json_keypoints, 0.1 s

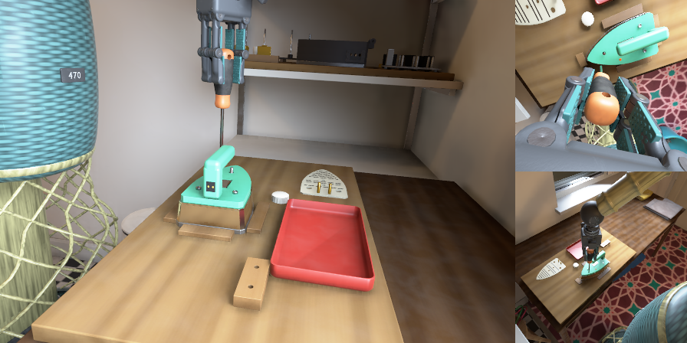R 530 4 248, 0 1 -100, -46 -89 0, 31. Camera 798 -593 280, -29 90 -31, 94 32 5
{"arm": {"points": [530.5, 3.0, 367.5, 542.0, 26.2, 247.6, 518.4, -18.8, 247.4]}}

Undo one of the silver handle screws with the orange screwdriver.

{"arm": {"points": [533.2, -24.7, 369.0, 548.9, -11.1, 249.0, 517.9, -38.9, 249.0]}}
